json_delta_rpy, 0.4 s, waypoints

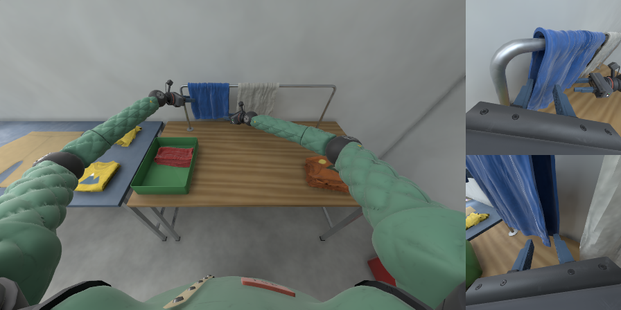R 1074 36 137, 65 68 -34, 72 -69 0, 40. L 1077 266 260, 67 -66 -34, -70 -71 0, 40. Base. Head 0 46. Camera 149 3 730, 69 0 -73, 0 -100 0

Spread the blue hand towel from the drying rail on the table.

{"right": {"position": {"x": 0.7, "y": 11.9, "z": -2.2}, "rotation": {"roll": -0.1, "pitch": 0.0, "yaw": 0.0}}, "left": {"position": {"x": 2.4, "y": -15.7, "z": 0.1}, "rotation": {"roll": 0.0, "pitch": 0.0, "yaw": 0.1}}}
